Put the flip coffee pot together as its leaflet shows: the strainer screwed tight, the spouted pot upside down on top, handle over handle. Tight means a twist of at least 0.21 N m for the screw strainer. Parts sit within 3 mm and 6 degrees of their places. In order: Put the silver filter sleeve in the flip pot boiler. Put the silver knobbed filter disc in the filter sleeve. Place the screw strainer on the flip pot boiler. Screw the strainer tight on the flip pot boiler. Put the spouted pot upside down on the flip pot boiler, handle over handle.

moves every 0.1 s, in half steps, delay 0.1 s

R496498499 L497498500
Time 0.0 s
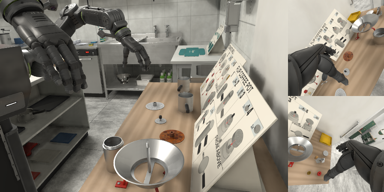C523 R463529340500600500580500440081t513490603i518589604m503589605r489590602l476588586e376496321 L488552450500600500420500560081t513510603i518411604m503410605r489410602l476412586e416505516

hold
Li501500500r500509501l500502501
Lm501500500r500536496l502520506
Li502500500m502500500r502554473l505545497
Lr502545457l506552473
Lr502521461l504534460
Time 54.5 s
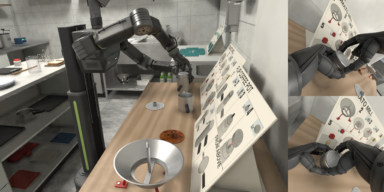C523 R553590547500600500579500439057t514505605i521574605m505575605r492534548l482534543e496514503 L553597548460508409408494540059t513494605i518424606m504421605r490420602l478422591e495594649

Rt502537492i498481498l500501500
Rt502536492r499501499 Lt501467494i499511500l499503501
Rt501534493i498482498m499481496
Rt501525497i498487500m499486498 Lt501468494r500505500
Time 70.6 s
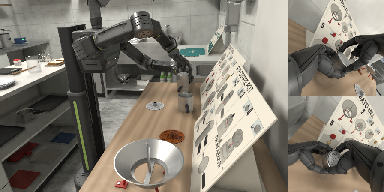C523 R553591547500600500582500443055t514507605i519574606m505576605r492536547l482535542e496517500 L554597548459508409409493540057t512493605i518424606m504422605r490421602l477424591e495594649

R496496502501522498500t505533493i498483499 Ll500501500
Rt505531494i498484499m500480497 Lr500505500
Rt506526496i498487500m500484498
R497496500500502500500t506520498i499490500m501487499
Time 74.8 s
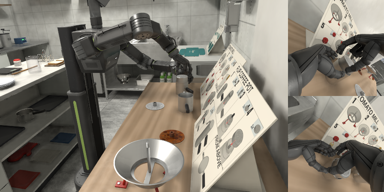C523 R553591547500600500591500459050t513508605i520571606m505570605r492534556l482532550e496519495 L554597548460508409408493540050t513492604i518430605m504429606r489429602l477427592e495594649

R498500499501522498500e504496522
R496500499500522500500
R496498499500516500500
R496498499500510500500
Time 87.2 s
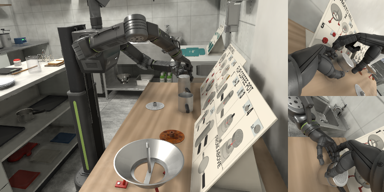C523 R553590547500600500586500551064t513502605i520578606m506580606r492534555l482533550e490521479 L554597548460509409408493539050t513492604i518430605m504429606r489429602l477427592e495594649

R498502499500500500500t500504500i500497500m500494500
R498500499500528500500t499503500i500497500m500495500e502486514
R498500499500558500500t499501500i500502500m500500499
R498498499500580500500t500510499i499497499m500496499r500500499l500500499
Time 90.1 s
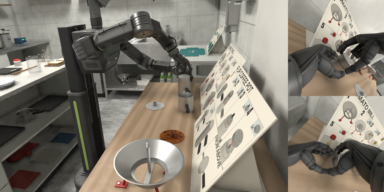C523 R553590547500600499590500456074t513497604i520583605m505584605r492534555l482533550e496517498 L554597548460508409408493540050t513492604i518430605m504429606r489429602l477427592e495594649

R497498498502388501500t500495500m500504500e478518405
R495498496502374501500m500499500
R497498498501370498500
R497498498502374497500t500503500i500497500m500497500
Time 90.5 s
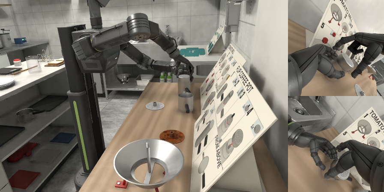C523 R553590547499600499597502524078t513494604i519585605m505585605r492534555l482533550e492520483 L554597548460509409408493539050t513492604i518430605m504429606r489429602l477427592e495594649

R498500499502410497500t500509500i500492500m500492500
R500502497504450498500t500512500i500489500m500487500
Rt500511500i500490500m500488501
R497502500503500500500t500508500i500497500m500496500
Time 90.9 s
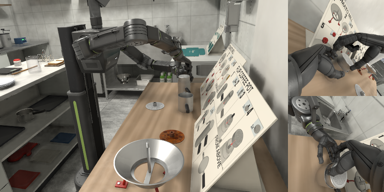C523 R553590547500600500585500553056t513505605i519574606m505573605r492534555l482533550e490524477 L554597548460509409408493539050t513492604i518430605m504429606r489429602l477427592e495594649

R497500500500528500500t501522498i500489500m500490499r500500498l501500498
R498500499500558500500t502534492i499483498m500483496e509480529
R497498500500580500500t502529493i499483498r500500497
R499498502501588498500t499485501i501506500m500506501r500500502l500500501
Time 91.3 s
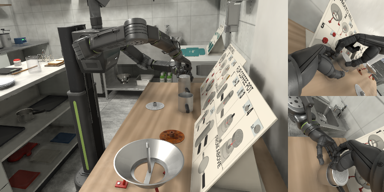C523 R553591547499600500595501530011t515534600i519558604m505558602r492534553l483533548e491521480 L554597548460509409408493539050t513492604i518430605m504429606r489429602l477427592e495594649

R499498502498592499500i501513501r500500502
R498498499498590499500e523492564
R498498499498584499500l500500501
R497498500498574499500
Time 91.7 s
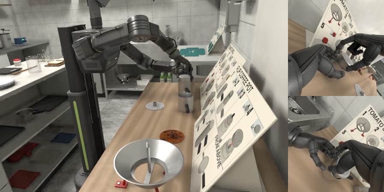C523 R553591547500600500598500480048t513509604i520570605m505570605r492534555l482533550e494520489 L554597548460508409408493540050t513492604i518430605m504429606r489429602l477427592e496594649

R497498500498550499500
hold
hold
hold
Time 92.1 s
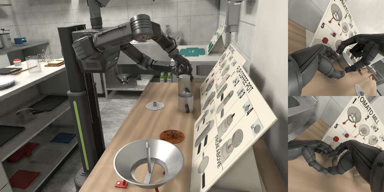C523 R553591547500600500591500459050t513508604i520571605m505570605r492534555l482533550e496520494 L554597548460508409408493540050t513492604i518430605m504429606r489429602l477427592e495594649

hold
R497498498500508500500e501492513
R497498498500516500500e502488521
R497498498500522500500e502486528
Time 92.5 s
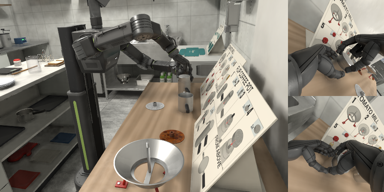C523 R553591547500600500590500456050t513508604i520571605m505570605r492534555l482533550e496519496 L554597548460508409408493540050t513492604i518430605m504429606r489429602l477427592e495594649

R496498499500522500500
R497498500500516500500e502492521
R498498499
hold
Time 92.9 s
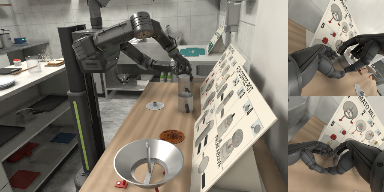C523 R553591547500600500585500447050t513508604i520571605m505570605r492534555l482533550e496517499 L554597548460508409408493540050t513492604i518430605m504429606r489429602l477427592e495594649

hold
hold
R497496498t500498500i500502500m500503500
R497494498500494500500t500492500i500508500m500510500
R497494498500460500500t500487500i500513500m499517500
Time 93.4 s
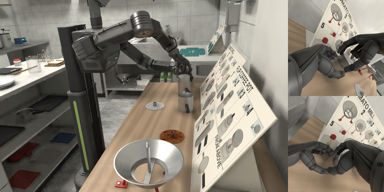C523 R553590547500600500585500447055t513506604i520573605m505574605r492534555l482533550e496517499 L554597548460508409408493540050t513492604i518430605m504429606r489429602l477427592e495594649

R498496499500420500500t500488500i500509500m500512500
R497498498500388500500i500506500e478520405
R497498498501374498500m501500500
R495498496503370500500i500502500m500499500
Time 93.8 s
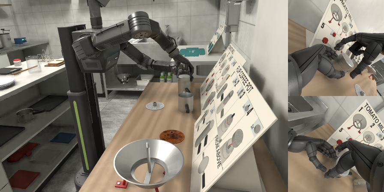C523 R553590547499600499600501506079t513494604i520584605m506585605r492534555l482533550e493519487 L554597548460509409408493539050t513492604i518430605m504429606r489429602l477427592e495594649

R497498498503376500500t500504500i500497500m500497500
R498500499502410497500t500509500i500491500m500492500
R501502498502450497500t500512500i500489500m500488500
Rt500510500i500490500m500488500
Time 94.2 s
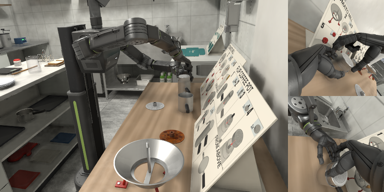C523 R553590547500600499586500551063t513502605i520576606m506578605r492534555l482533550e490523478 L554597548460509409408493539050t513492604i518430605m504429606r489429602l477427592e495594649

R497502500503500500500t500510500i500497500m500495500l500500499
R497500500502528501500t501524497i499489499m500490498r500500498l500500498
R498500499500558500500t502535492i499483498m499484496e508484526
R498498499500580500500t499496500i501500500m500500501r499500501l500500501
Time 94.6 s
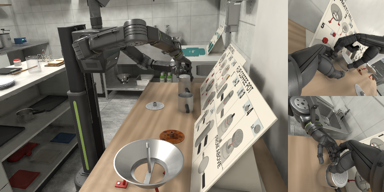C523 R553591547499600500593501536018t514530601i519560605m505562603r492534554l482533548e490523478 L554597548460509409408493539050t513492604i518430605m504429606r489429602l477427592e495594649

R497498500498588499500m500506502e518480553
R497498500500592497500 Lm499501499
R497498500498592499500i500504500
R498498499498586499500
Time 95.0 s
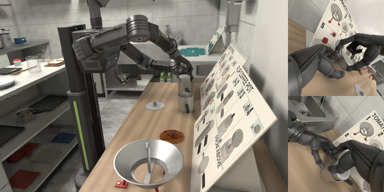C523 R553591547500600500600500492048t513509604i520570606m505570606r491534556l482533550e493520487 L554597548460508409408493540049t513492604i518430605m503430605r489429602l477427592e495594649

R497498500498574499500e518498560 Lm500499500
R497498500498548499500
R497498500498526499500
hold
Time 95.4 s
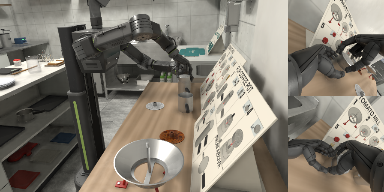C523 R553591547500600500591500459050t513508604i520571605m505571606r491534556l482533550e496520494 L554597548460508409408493540050t513492604i518430605m503429605r489429602l477427592e496594649

hold
hold
R497498498
R497498498500504500500
R497498498500510500500e502494514
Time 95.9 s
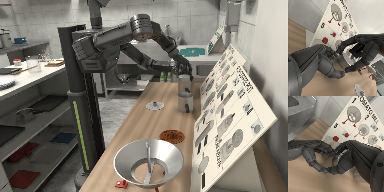C523 R553591547500600500591500458050t513508604i520571605m505571606r491534556l482533550e496520495 L554597548460508409408493540050t513492604i518430605m503429605r489429602l477427592e496594649

R498498499500518500500m500500499e502490521
R498498499500522500500e502486528
R496498499500520500500
hold
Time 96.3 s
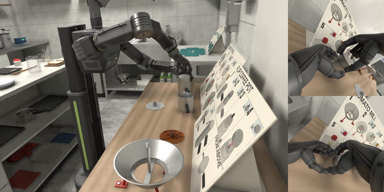C523 R553591547500600500586500449050t513508604i520571605m505571605r491534556l482533550e496518498 L554597548460508409408493540050t513492604i518430605m503429605r489429602l477427592e495594649

hold
hold
Rm500500501
R498500499
Rt500497500i500503500m500502501 Lt500503500i500497500m500498500r500497500l500498500
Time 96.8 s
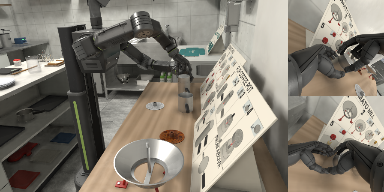C523 R553591547500600499585500447050t513508604i520571605m505571605r491534556l482533550e496518499 L554597548460508409408493540050t513492604i518430605m503429605r489429602l477427592e496594649

R499498502t500491500i500508500m500509500 Lt500508500i500492500m500492500r500492500l500495499
R499492504t500486500i500513500m499517499e500494510 L499498502t500513500i500488500m500487500r500487500l500491497
R499474504t500484499i500513500m499521499e495478511 Lt500516499i500485500m500484501r500486500l500489495
R499458502501498498500m500513499e489468505 L498498499500498500500m500488500r500491500l500490495
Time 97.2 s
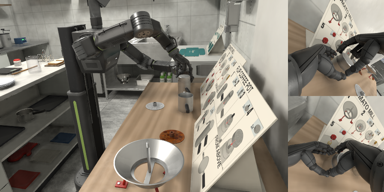C523 R554589548500600499585500447081t512492604i520585605m505590605r491534556l482533550e496516500 L554597548460508409408493540080t512507604i518414605m503414606r489415602l477417588e495594649

R497460490501484498500i500506499m500504500e486472482 L495500484500492500500i500494499r500494500
R496474478500468500500m500498500e483482455 L492500467503484500500r500497500
R496488465500456500500e482492440 L491498454503476500500
R497494460500452500500e479496433 L491498451503474500500r500499500e532466503
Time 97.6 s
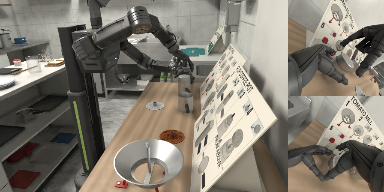C523 R553585545500600500591500459081t512490603i520588605m505590605r491534556l482533550e493512495 L553597544467509406406493533081t512510603i518411604m503410605r489410602l477412586e497593649

R496496465500456500500 L490498456500476500500e524480495
R495496469500460500500 L486494458497482498500e499516477
R494496474500464500500 L489494465497484498500e471554459
R494496471502462501500 L492496477498488499500e467554461
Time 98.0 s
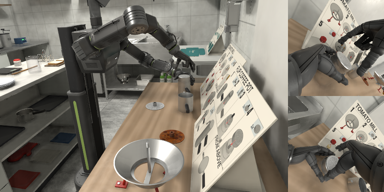C523 R553584540500600499599500485081t512489603i520588605m505590605r491534556l482533550e490512485 L552596536479509403402494521081t512511603i518411604m503410605r489410602l477412586e498593647

R495496469502460501500 Le476534475
R496498475500468500500
R496500485500480500500 L498498499500498500500
hold
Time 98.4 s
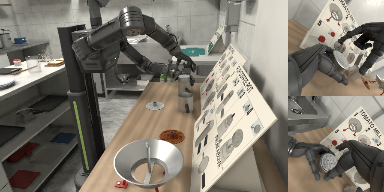C523 R553584536500600499600500501081t512489603i520588605m505590605r491534556l482533550e487513478 L552596536481509402402493518081t512511603i518411604m503410605r489410602l477412586e494598644

hold
R497498500
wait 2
L497500500
L497502500
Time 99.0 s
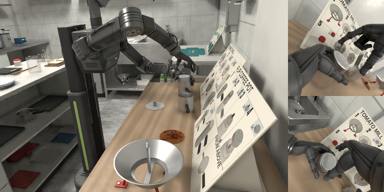C523 R552584536500600500600500502081t512489603i520588605m505590605r491534556l482533550e486513478 L552597536482509402402493518081t512511603i518411604m503410605r489410602l477412586e494598644

hold
Le491510491
Lt500496501i500508501m500505500r500505500l500503502e488516486
Lt500490501i500514501m500510500r500510500l500507504
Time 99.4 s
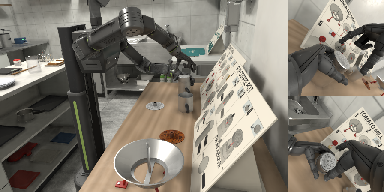C523 R553584536500600500600500502081t512489603i520588605m505590605r491534556l482533550e486513478 L553597536482509402402493518081t512510603i518413605m503411605r489411602l477413586e493599643

L497498498t500486501i500515501m500512500r500512500l500508504
L497498498t500487500i500511500m500512500r500512500l500508504
Lt500494500i500505500m500511500r500499500l500509503
Li500501500m500501500r500501500l500507502
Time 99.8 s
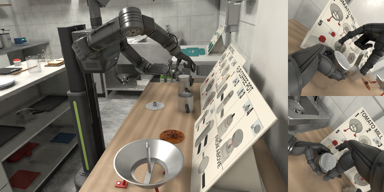C523 R553584536500600500600500502081t512489603i520588605m505590605r491534556l482533550e486513478 L552597536482509402402493518061t513500604i518427605m503424605r489421602l477423591e492600642

Lt501480500i500508500m500502500r500502500l500504501
Lt502464496i500515499m501505500
R498498503 L496498502500504500500t502458492i499519498m501509499r500505500l500503501
R499500512 L497498508500510500500i499520498m500510499r501506500l500504501e523472519
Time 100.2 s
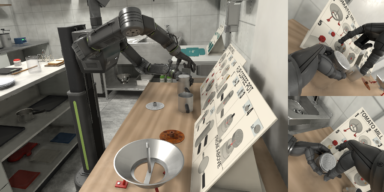C523 R552584536500600500600500502081t512489603i520588605m505590605r491534556l482533550e487513478 L552597536481509402402494518058t514496605i518427605m503423605r489422602l477423591e492600642

R500500520 L502500518502514501500i499522497m500512499l501505502e532460531
R501502526 L504502525502516501500e527462527
R500502527 L506500529502518501500e518474520
R500502527 L504500528502518501500t499463492l501502501e504492508
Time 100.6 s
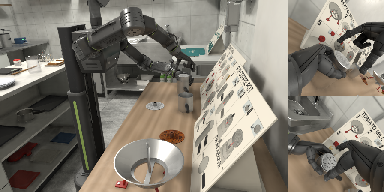C523 R553584539500600500600500502081t512489603i520588605m505590605r491534556l482533550e488513481 L552597539473509404404494527058t515495605i518427605m503423605r490422602l477423591e497594647

R501502526 L504500528499520502500e497506498
R500500524 L502500524499518502500t498464492i500521497m500511498e495510494
R499500522 L502500521500516500500
R499498514 L499500514500512500500t497465494i500520498m500510499
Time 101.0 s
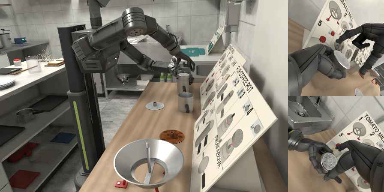C523 R553585544500600500600500502081t512489603i520588605m505590605r491534556l482533550e490513484 L553597543462509408407493537058t514496604i518428605m503424605r490422602l477423591e496595646

R499498509 L500498510t497467494i499518498m500509499
Lt497469495i499517498m500508499r500505500
Lt498470495i499516498
Lt498471496l501501500
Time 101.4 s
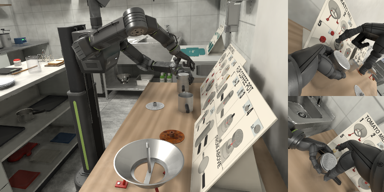C523 R553585545500600500600500502081t512489603i520588605m505590605r491534556l482533550e490513485 L553597544460509409408493539058t513497604i518428605m503424605r490423602l477423591e496596646

L497500500i500515499
Lt498472497
R498500499t500504501i500498500m500498500 Li500514499m500507499r500504500
R497512500t500506502
R496526502t500512503i500496501m500495501r500500499l500500499 Lt498470496
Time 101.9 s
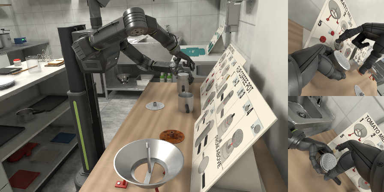C523 R553585545500600500600500502080t513493604i520583606m505588605r491534556l482533550e490514485 L553597544460509409408493539058t513497604i518428605m503424605r490423602l478423591e496596646

R496532502t500502500i500500499m500496500r501500500l501500500 Lt499468495i499515498m500508499r500505500
R496530502t500506501m500496501r500500499 Lt499467495i499516498
R497520500t500496499i500506499m501500500r500500501
R498512499t500503500i500500499m500495500r499500500 Lt499468496i499515499
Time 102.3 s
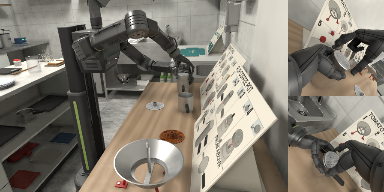C523 R553590545500600500600500502074t513497605i520583606m505585606r492534556l483533550e492516485 L553597544460509409408493539058t513497604i518429605m503424605r490423602l478423591e496596646

Rt500507499i500494499m500490500r500500501 Lt499469496
Rt500509499i500491499m500489499r501500500
Rt500505500i500491500m500490500r501500500 Lt499468495l500501500
Rt500495500i500497500m500495500
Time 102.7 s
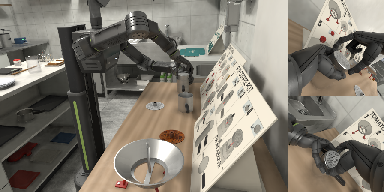C523 R553591545500600500600500502061t513502604i520575605m505575605r492534556l483533550e492517485 L553597544460509409408493539058t513497604i518428605m503424605r490423602l478423591e496596646

R497498500501512498500t500511500i500496500m500496500r499500499 Lt499467495i500516498
R497498500501528498500t501529497i500491500m500490498r499500498l500500498e510516510
R497498500500542500500t503541492i499483499m500483496r500500497
R498498499500546500500t504539492i498481498m500481495l500500498
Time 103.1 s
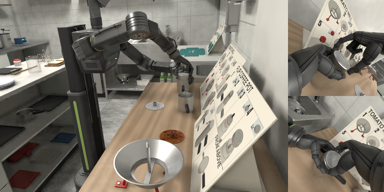C523 R553591545500600500600500491057t510504605i521574606m505574605r492534554l482533549e493518487 L553597544460509409408493539058t513497604i518428605m503424605r489423602l478423591e496595646

R498498499500536500500t506538492i498479498m499479495r500500498l501500498
Rt510538492i497480498r500500498 Lt499469495i499515498l499501500
R498496499498510499500i497481498r500500498l500500498
Rt513538492r500500498l500500498 Lt499470496
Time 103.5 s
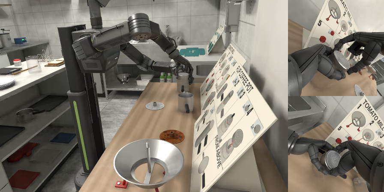C523 R553591545500600500597500476056t506504604i522572606m506574605r492533551l483533546e494519489 L553597544459509409409493540057t513496604i518429605m503424605r489423602l477423591e496595646

Lt499471497i500514499m501507500
Rt514536493i496483498m499481496r500500498l500500498 Lt498472497
Rt512530496i497486499m499485497 Lt498476498i500511499m500506499r500504500
Rt504513500i499494500m499494499r500500499l500500499 L499498502t499490500i499505500m500502500r500502500l500501500
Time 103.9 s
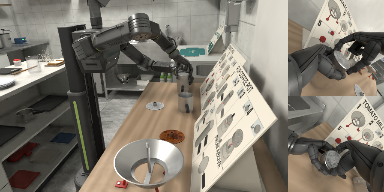C523 R553591545500600500597500476057t510503604i521573606m506573605r492533549l482533544e494519490 L553597544459509409409493540058t512497604i519429606m503424605r489423602l477423591e496595646

R498496499t498500500i501500500m500501500r500500501l500500501 Lt501500500i499499500m500499500r500499500l500499500
Rt498500500i501501500m500502500 Lt500501500i499498500
Rt498499500i500502500m500502500 L499500502t500501500i500498500m500498500r500498500l500497499
R496496499t499499500i500502500m500502500 Lt500501500i500498500m500497500r500497500
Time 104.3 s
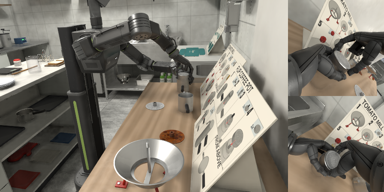C523 R553590545500600500597500475062t508501604i522575606m505575605r492533550l482533545e494519490 L553597545460509409408493539063t513500604i518427606m504422606r489421602l478421590e496595646

Rt500497500i500504500m500504500 Lt500504500i500495500m500495500r500495500l500496498
Rt502492500i499510500m500509500r500500502l500500501 Lt500509500i500489500m500490500r500491500l499493497
Rt504489499i498511500m500513500l500500503 Lt500512499i500487499m500490500l499493497
Lt500508499r500495500
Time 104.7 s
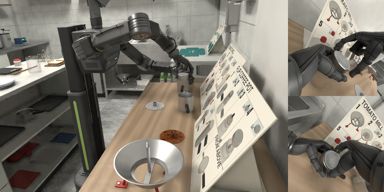C523 R553590545500600500597500475081t510492604i521586605m505586606r492533552l482533547e494519490 L553597545460509409408493539081t513510603i518414605m503412606r489413602l477415587e496595646

Rt503496499i499504499r500500502l500500503 Lt500503499i500495498r500497500l499496498
Ri500503499
R497488488500498500500r500500502 L502496511
R494462461500492500500t501500500 L513494539
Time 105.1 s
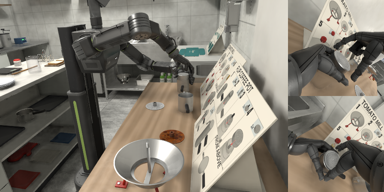C523 R553590545500600499597500475081t512489603i520589605m506589605r492533554l482533549e494518489 L553597545460509409408493539081t513511603i518414605m503410606r489410602l476412586e496595646

R490444429500486500500r500501502 L527492569t500499500i500497499
R483454397501480498500 L535490587
R482474375502476501500l500500501e433494387 L533490581
R480492364502476501500e424504386 L523492554
